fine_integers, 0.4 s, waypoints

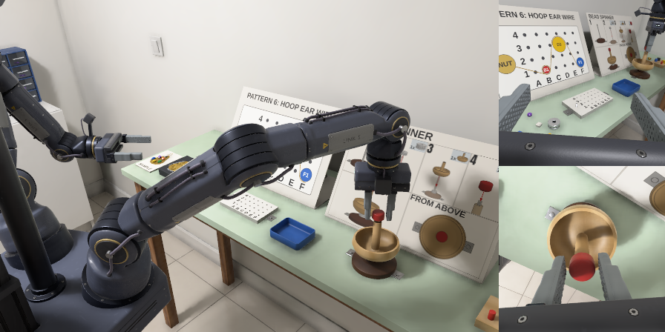R 399 -646 145, 0 0 -100, 33 -95 0, 35. L 380 30 201, 50 -86 -7, -87 -50 2, 110. Camera -409 -814 696, 75 46 -46, 49 -87 -7
39869,-64589,14535,30973,5176,31,3480,37960,2987,20109,16554,-9324,15206,11000

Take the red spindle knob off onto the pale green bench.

39890,-64585,14519,30967,5159,-84,0,37977,2983,20107,16540,-9321,15219,11000
